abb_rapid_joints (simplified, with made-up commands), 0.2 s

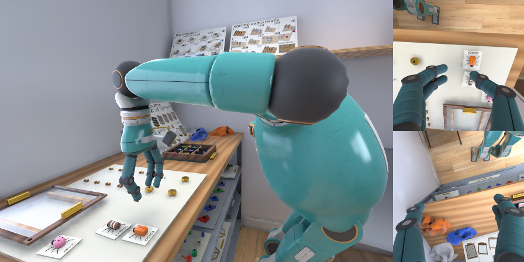R joints 139 116 -82 129 124 -109 -43, 291 -359 245, 0 0 -100, 0 100 0, 126, tips 0 -75 146, 12 74 147, -12 74 147. L joints 133 139 -108 117 -80 94 106, 274 533 102, 1 -6 -100, -19 98 -6, 41, tips 0 30 145, 12 -28 146, -12 -29 146. Torso joints 418. Base. Camera -43 822 299, 51 -84 -17, -86 -52 -3
T_ROB_R: MoveAbsJ [139.3,116.5,-81.7,129.4,124.0,-108.9,-42.5], v10, fine, tool0;
T_ROB_R: g_MoveTo 126.1;
T_ROB_R: Set_thumb [0.0,-74.9,145.6];
T_ROB_R: Set_index [11.5,73.6,146.7];
T_ROB_R: Set_middle [-11.5,73.6,146.7];
T_ROB_L: MoveAbsJ [133.0,139.1,-107.7,117.2,-80.4,94.2,105.9], v10, fine, tool0;
T_ROB_L: g_MoveTo 41.2;
T_ROB_L: Set_thumb [0.0,29.8,145.3];
T_ROB_L: Set_index [11.5,-28.3,146.1];
T_ROB_L: Set_middle [-11.5,-28.7,146.0];
Set_torso [418.3];
Set_base [0.0,0.0,0.0];

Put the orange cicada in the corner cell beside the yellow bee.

T_ROB_R: MoveAbsJ [139.4,116.4,-81.6,129.4,124.1,-109.0,-42.5], v10, fine, tool0;
T_ROB_L: MoveAbsJ [129.7,140.7,-109.0,113.6,-81.9,90.8,99.5], v200, fine, tool0;
T_ROB_L: g_MoveTo 40.9;
T_ROB_L: Set_thumb [0.0,29.9,145.2];
T_ROB_L: Set_index [11.5,-28.3,146.0];
T_ROB_L: Set_middle [-11.5,-28.2,146.0];
Set_base [-0.1,0.0,0.0];
